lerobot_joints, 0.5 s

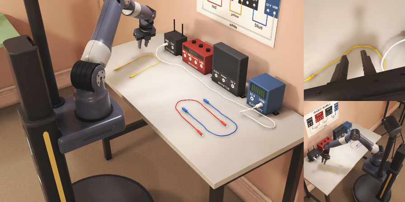R joints -35 57 61 23 50 -65, 531 415 884, 2 37 -93, 100 -5 0, 30. Torso joints 495. Base. Camera -346 -1253 1797, 40 72 -56, 86 -51 -5
{"j1.pos": -35.3, "j2.pos": 56.6, "j3.pos": 61.2, "j4.pos": 22.5, "j5.pos": 50.2, "j6.pos": -64.7, "grip.pos": 27, "t1.pos": 495.2, "forward.pos": 0.0, "left.pos": 0.0, "turn_left.pos": 0.0}

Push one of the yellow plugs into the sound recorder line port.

{"j1.pos": -36.2, "j2.pos": 57.2, "j3.pos": 60.3, "j4.pos": 24.7, "j5.pos": 63.5, "j6.pos": -99.3, "grip.pos": 27, "t1.pos": 495.2, "forward.pos": 0.1, "left.pos": 0.1, "turn_left.pos": 0.0}
